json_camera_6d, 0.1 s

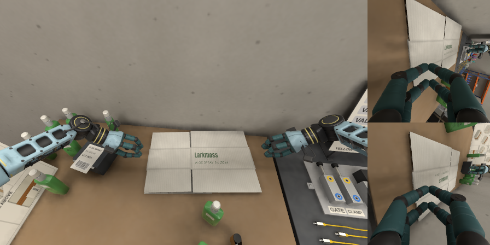R 332 110 660, -76 42 49, -64 -50 -58, 0, tips 19 -6 131, 19 7 131, -19 5 131, -19 -8 130. L -180 111 660, 76 42 49, 64 -50 -57, 0, tips 18 6 131, 19 -7 131, -19 -5 131, -19 8 131. Base. Head 0 49. Camera 667, 0 -66 -75
{"right": {"position": [0.332, 0.110, 0.660], "rotation": [-0.002, 0.756, -0.655, -0.645, -0.502, -0.577], "gripper": 0.000, "thumb": [0.019, -0.006, 0.131], "index": [0.019, 0.007, 0.131], "middle": [-0.019, 0.005, 0.131], "ring": [-0.019, -0.008, 0.130]}, "left": {"position": [-0.180, 0.111, 0.660], "rotation": [-0.001, -0.752, 0.659, 0.645, -0.504, -0.575], "gripper": 0.000, "thumb": [0.018, 0.006, 0.131], "index": [0.019, -0.007, 0.131], "middle": [-0.019, -0.005, 0.131], "ring": [-0.019, 0.008, 0.131]}, "base": [0.000, 0.000, 0.000], "head": [0.001, 0.850]}

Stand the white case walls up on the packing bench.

{"right": {"position": [0.332, 0.118, 0.669], "rotation": [-0.002, 0.756, -0.655, -0.645, -0.502, -0.576], "gripper": 0.000, "thumb": [0.019, -0.004, 0.130], "index": [0.019, 0.003, 0.129], "middle": [-0.019, 0.001, 0.129], "ring": [-0.019, -0.005, 0.129]}, "left": {"position": [-0.181, 0.119, 0.669], "rotation": [-0.001, -0.752, 0.659, 0.645, -0.504, -0.574], "gripper": 0.000, "thumb": [0.018, 0.003, 0.130], "index": [0.019, -0.003, 0.129], "middle": [-0.019, -0.001, 0.129], "ring": [-0.019, 0.005, 0.129]}, "base": [0.000, 0.000, 0.000], "head": [-0.001, 0.850]}
